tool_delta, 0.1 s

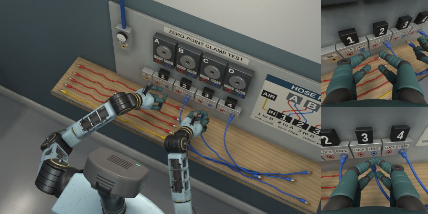R 195 1415 837, 50 41 76, 84 0 -55, 0, tips 19 -2 131, 19 7 133, -19 11 133, -19 -6 132. L 29 1385 915, 67 54 52, 62 0 -79, 16, tips 19 17 131, 19 -16 131, -19 -16 131, -19 17 131. Base. Camera 1559, 2 85 53, 100 -2 0

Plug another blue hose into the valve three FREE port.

R505503509495500502500t500532474i500453455m500452457r500546456 L500500500500500500501t500500501i500499501m500499501r500500500
